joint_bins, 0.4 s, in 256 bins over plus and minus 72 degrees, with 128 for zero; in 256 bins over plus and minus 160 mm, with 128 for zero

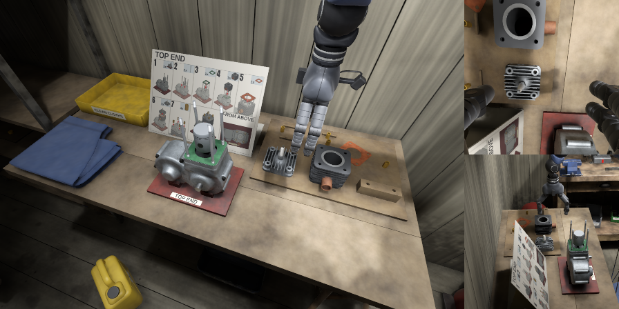R joints 127 29 -113 123 -69 26 9, 610 -76 218, -1 0 -100, -99 12 1, 120, tips 0 -72 177, 15 70 178, -15 71 178. Torso joints 611. Base. Camera 134 12 606, 66 15 -74, 21 -98 0

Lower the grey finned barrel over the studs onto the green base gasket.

124 140 118 127 129 118 113 201 128 128 128 128 128 128 128 128 128 129 128 128 128
